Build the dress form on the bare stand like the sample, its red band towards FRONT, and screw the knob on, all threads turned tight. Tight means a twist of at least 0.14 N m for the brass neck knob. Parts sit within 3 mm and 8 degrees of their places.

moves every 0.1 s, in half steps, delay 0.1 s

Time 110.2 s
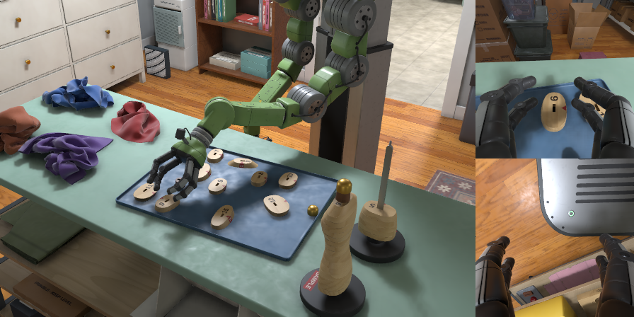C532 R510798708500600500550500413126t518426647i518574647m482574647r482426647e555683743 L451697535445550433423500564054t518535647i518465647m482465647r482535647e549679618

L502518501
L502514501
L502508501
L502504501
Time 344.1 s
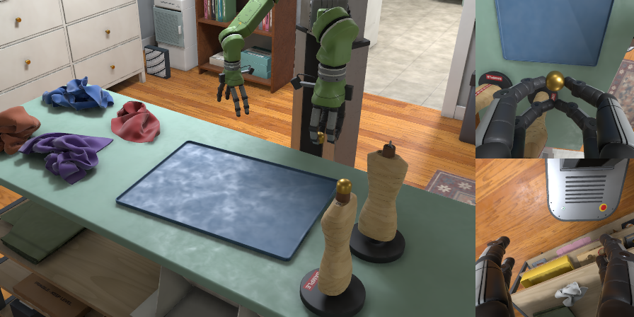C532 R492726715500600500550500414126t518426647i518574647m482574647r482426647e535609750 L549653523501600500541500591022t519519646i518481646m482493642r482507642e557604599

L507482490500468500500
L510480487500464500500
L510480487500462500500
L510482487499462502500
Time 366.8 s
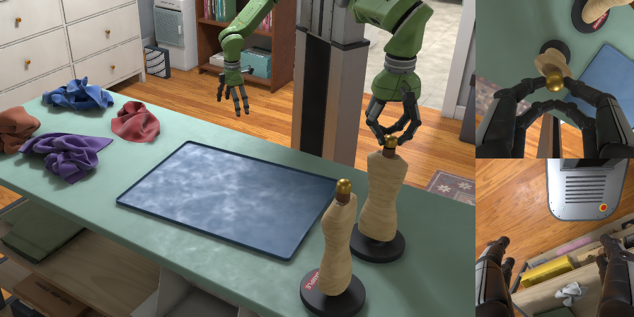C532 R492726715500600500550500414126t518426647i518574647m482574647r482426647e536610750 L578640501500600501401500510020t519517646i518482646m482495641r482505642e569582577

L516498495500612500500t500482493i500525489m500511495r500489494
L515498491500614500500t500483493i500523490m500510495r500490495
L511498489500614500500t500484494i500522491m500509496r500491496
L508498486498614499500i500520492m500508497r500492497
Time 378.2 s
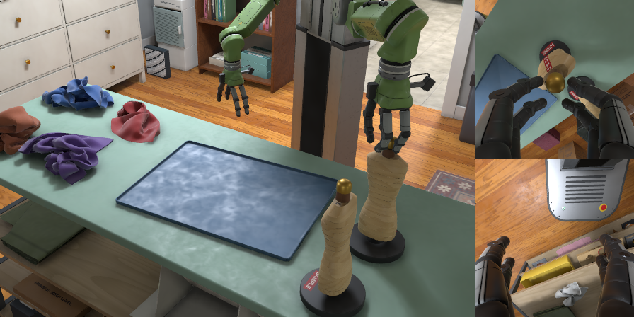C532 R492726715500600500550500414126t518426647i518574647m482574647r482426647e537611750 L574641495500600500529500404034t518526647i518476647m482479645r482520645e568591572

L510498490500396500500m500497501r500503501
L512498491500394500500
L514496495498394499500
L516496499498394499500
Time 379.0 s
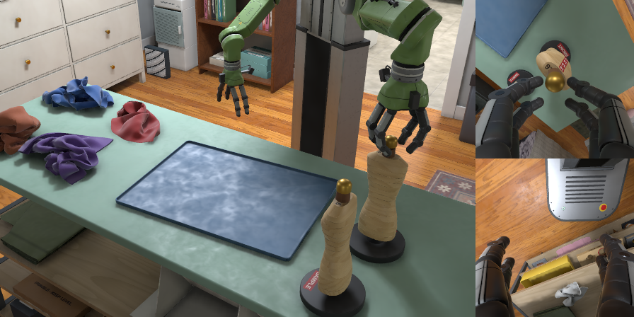C532 R492726715500600500550500414126t518426647i518574647m482574647r482426647e536611750 L580641492500600500594500533034t518525647i518475647m482475647r482524646e570583569

L513498515500394500500
L511498516500396500500
L507498518500396500500
L505498519500394500500
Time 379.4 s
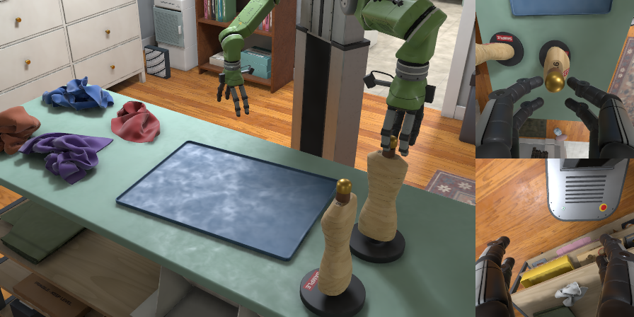C532 R492726715500600500550500414126t518426647i518574647m482574647r482426647e536610750 L582641495500600500542500591034t518525647i518475647m482475647r482524646e572584571

L503498520500394500500
L498498519502398501500e499504512
L496498515502418501500
L497498510500440500500
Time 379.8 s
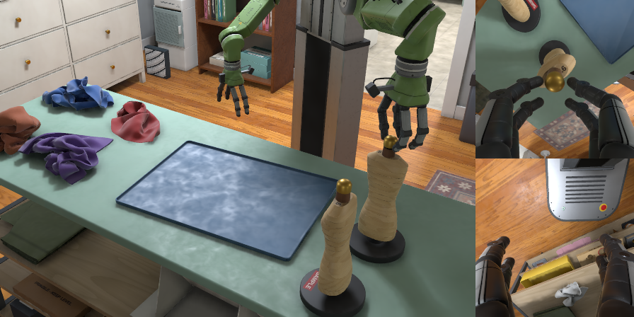C532 R492726715500600500550500414126t518426647i518574647m482574647r482426647e536610750 L582641498500600500467500594034t518525647i518475647m482475647r482524646e572585574

L498498506500468500500
L499498504
hold
hold
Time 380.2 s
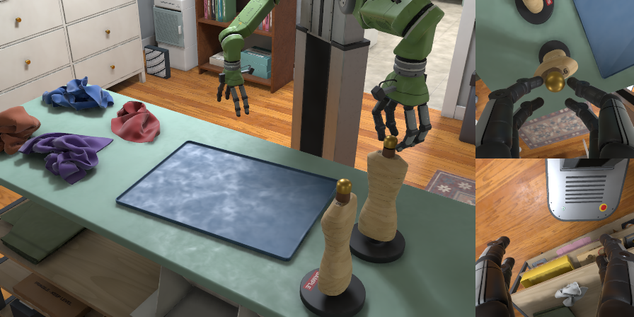C532 R492726715500600500550500414126t518426647i518574647m482574647r482426647e536610750 L582641499500600500448500586034t518525647i518475647m482475647r482524646e571585575

Lt500496500i500503500m500503500r500498500
L499498502500502500500t500494500i500505500m500505500r500495500
Lt500494500i500505500
Lt500494500i500505500m500505500r500495500
L500498503498502499500t500499499i500505500m500505500r500495500
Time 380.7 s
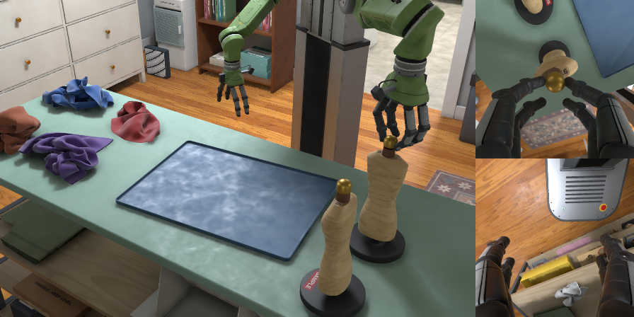C532 R492726715500600500550500414126t518426647i518574647m482574647r482426647e536610750 L582641499500600500449499586025t518520647i518479647m482480647r482520646e571585575

L500498503498506499500t500497499i500502499m500501500r500499500
L503498500500524500500t500488495i500515494m500513495r500487495
L504498495500546500500t500479491i500527487m500524488r500476488
L505498491500574500500t500477489i500532484m500527486r500473486
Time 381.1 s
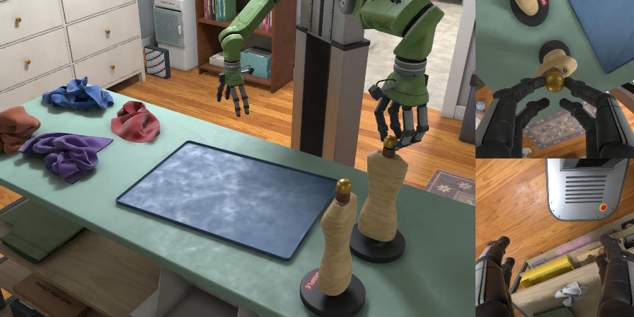C532 R492726715500600500550500414126t518426647i518574647m482574647r482426647e536610750 L582641498500600500461500592021t518518646i518481646m482488644r482512644e571585575

L501496488500594500500t500479490i500529486m500515492r500485492
L498496486500604500500t500479491i500528487m500513494r500487494
L495496486499606502500t500481492i500527488m500512495r500489495
L491496488499606502500i500526489m500511495
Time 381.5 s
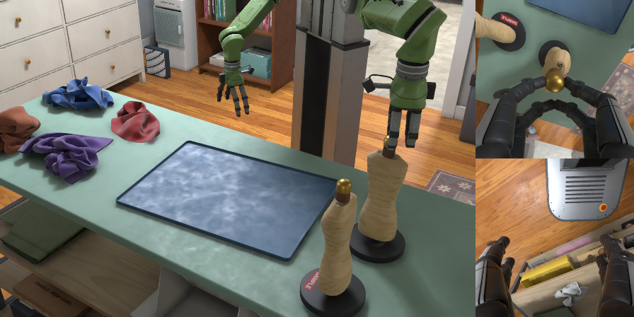C532 R492726715500600500550500414126t518426647i518574647m482574647r482426647e536610750 L582641495500600501531499595020t519518646i518482646m482495641r482505641e572584572

L490496490497606500500t500482493i500525489m500510495r500490495
L488496493498606499500i500524490r500491496
L485496496500604500500t500483494i500523491m500508496
L487498497500584500500t500484494i500522491r500492497
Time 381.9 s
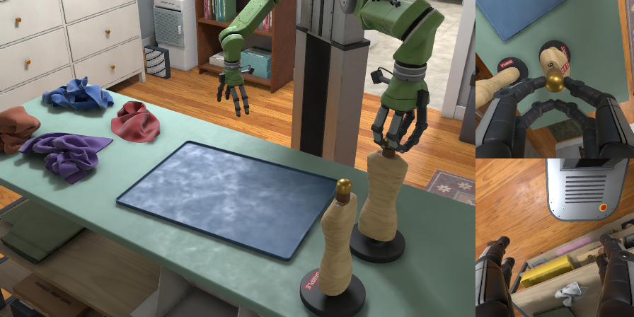C532 R492726715500600500550500414126t518426647i518574647m482574647r482426647e536610750 L580641493500600500590499543020t519518646i518482646m482495642r482506642e571583569

L490498500500560500500t500485494i500521491m500506497r500494497
L495498504500532500500t499486495i500519493m500505498r500495498
L498498503499510502500t499487495i500518493m500503498r500496498
Li501517494m500503499r500497499
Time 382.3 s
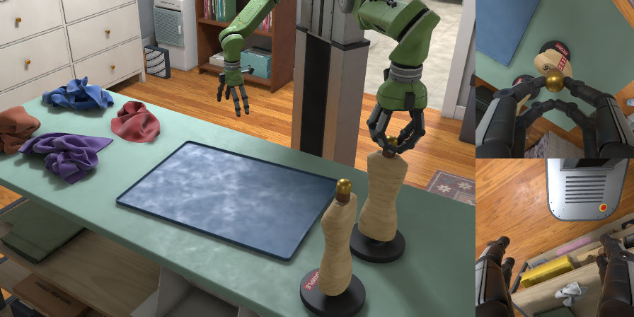C532 R492726715500600500550500414126t518426647i518574647m482574647r482426647e536610750 L578641492500600500600500507021t519518647i518481646m482494642r482506642e570583569

Lt500488496m500503499r500498499
L500498503500500500500t500485494i501520492m500506497r500494497
L499498504500504500500t500478490i500531485m500517491r500484491
L498498503500510500500t500474487i500536481m500521487r500479488
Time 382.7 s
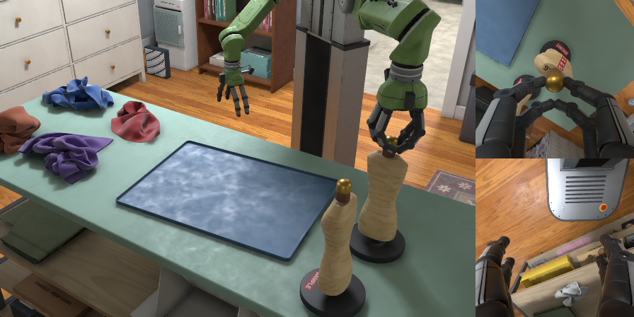C532 R492726715500600500550500414126t518426647i518574647m482574647r482426647e536610750 L578641492500600500600500506021t518518647i518481646m482494642r482506642e570583569

L498498503500516500500t500473487i500537480m500522487r500479488
L498496503500520500500m500521488
L496498505500520500500
L495498504500520500500i501536481m500520488
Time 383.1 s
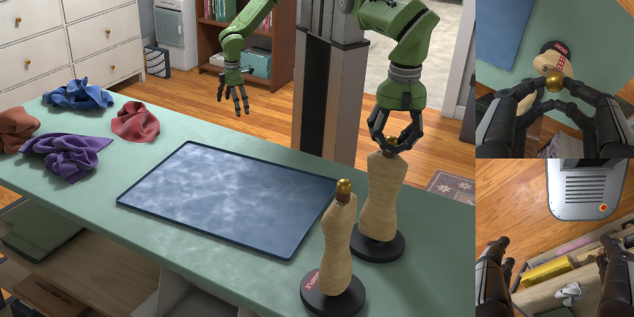C532 R492726715500600500550500414126t518426647i518574647m482574647r482426647e536610750 L578641492500600500600500493019t519517646i518482646m482495642r482505642e570583569

L496496505500518500500
L498496503500514500500t500475488i501535482m500519489r500481489
L498498503500508500500
hold
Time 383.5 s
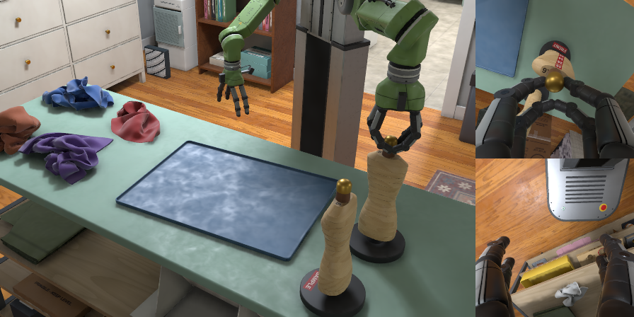C532 R492726715500600500550500414126t518426647i518574647m482574647r482426647e536610750 L577641492500600501598500481020t519517646i518482646m482495642r482505642e569583569

hold
L499498504500506500500
L498498503500512500500
L496496505500516500500
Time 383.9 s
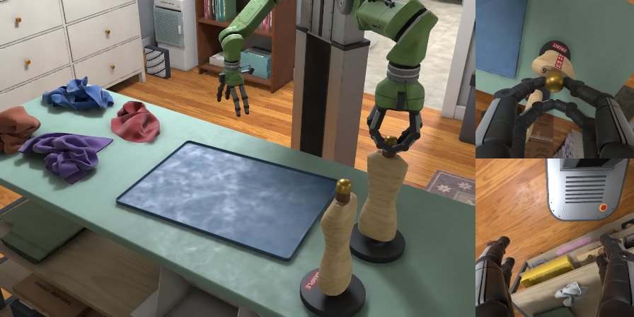C532 R492726715500600500550500414126t518426647i518574647m482574647r482426647e536610750 L577641492500600501597500478020t519517646i518482646m482495642r482505642e569583569

L496496505499518502500
L496498505499520502500
L496496505500520500500
L496498505500518500500
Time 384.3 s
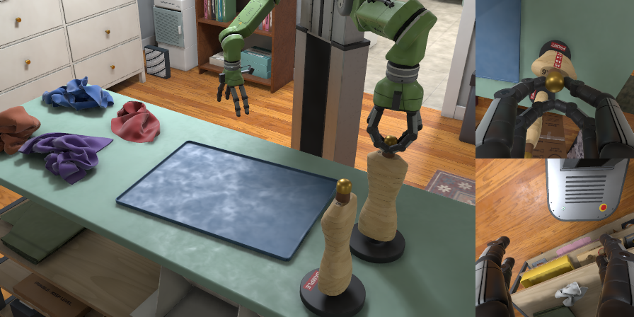C532 R492726715500600500550500414126t518426647i518574647m482574647r482426647e536610750 L577641492500600500593500464020t519517646i518482646m482495642r482505642e569584569

L496498505500514500500
L499496504500508500500
Li501535482
Li501535481
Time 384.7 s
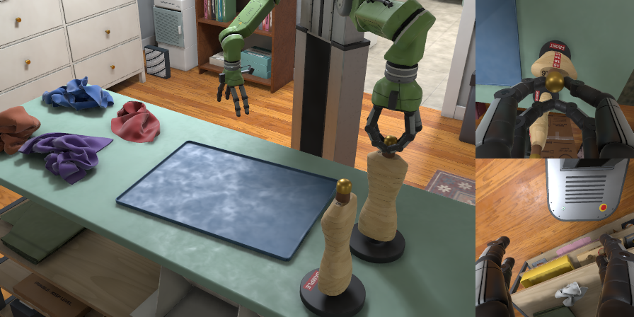C532 R492726715500600500550500414126t518426647i518574647m482574647r482426647e536610750 L576641492500600500590500456019t519517646i518482646m482495642r482505642e569584569

Li501535482
Li501535482
Li502535482
Li502535482
L501496506i502535482
Li502535482r500481490
Li502535482
Li502535482
Li502534482
L501496506500504500500i502534482
